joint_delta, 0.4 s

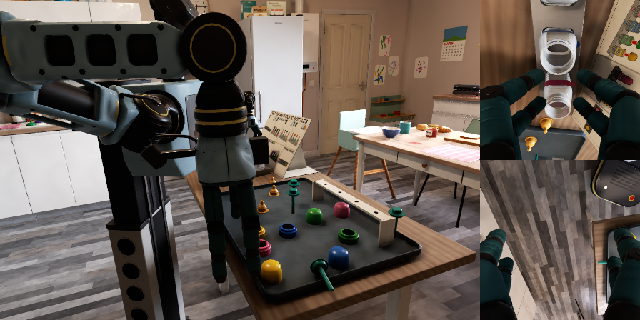R joints 46 124 -38 123 -64 88 80, 291 -449 294, 0 -1 -100, -34 94 -1, 112, tips 19 -66 131, 19 66 131, -19 66 131, -19 -66 131. L joints 94 133 -97 97 -89 85 5, 150 645 145, 6 -4 -100, 76 65 2, 33, tips 18 26 131, 19 -24 131, -19 -24 131, -19 24 131. Torso joints 734. Base. Camera 374 -766 492, -19 94 -29, 98 18 -5

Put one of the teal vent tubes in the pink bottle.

R500500500499501501499500t500500500i500500500m500500500r500500500 L528452475676516479733502t500500500i500498501m500499500r500502500 B500500500
